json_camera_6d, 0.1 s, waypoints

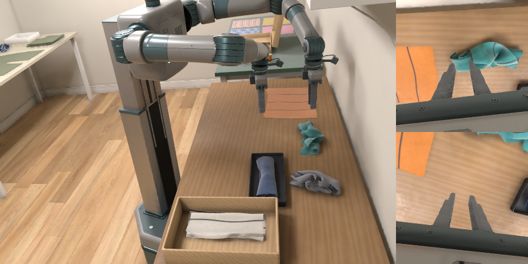R 283 -108 1647, 12 86 50, -6 51 -86, 32. L 498 -123 1619, 13 86 49, -7 50 -86, 32. Base. Camera 895, -13 -86 -50
{"right": {"position": [0.283, -0.108, 1.647], "rotation": [0.990, -0.075, -0.118, -0.063, 0.511, -0.857], "gripper": 0.032}, "left": {"position": [0.498, -0.123, 1.619], "rotation": [0.990, -0.077, -0.122, -0.066, 0.505, -0.861], "gripper": 0.032}, "base": [0.000, 0.000, 0.000]}

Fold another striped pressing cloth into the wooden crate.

{"right": {"position": [0.305, -0.118, 1.699], "rotation": [0.988, -0.070, -0.137, -0.082, 0.514, -0.854], "gripper": 0.032}, "left": {"position": [0.511, -0.128, 1.663], "rotation": [0.988, -0.067, -0.138, -0.085, 0.507, -0.858], "gripper": 0.032}, "base": [0.000, 0.000, 0.000]}
